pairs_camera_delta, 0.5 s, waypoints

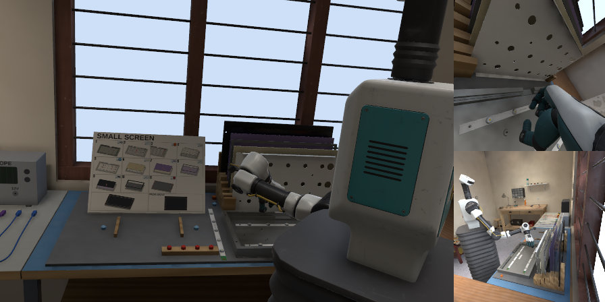R 146 209 1379, 5 97 25, 58 -23 78, 13, tips 18 27 106, 17 66 108, 6 44 74, -10 40 66, -22 39 59. Base. Camera 1433, 8 -96 -25

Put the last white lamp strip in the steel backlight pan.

position x=-81 y=+2 z=-20 rotation rx=+0.6 ry=-33.1 rz=-10.3 grip=+1 thumb thumb_x=+0 thumb_y=+0 thumb_z=+0 index index_x=+0 index_y=+0 index_z=+0 middle middle_x=+0 middle_y=+0 middle_z=+0 ring ring_x=+0 ring_y=+1 ring_z=+0 little little_x=+0 little_y=+0 little_z=+0 | base forward=+0 left=+0 turn_left=+0.0
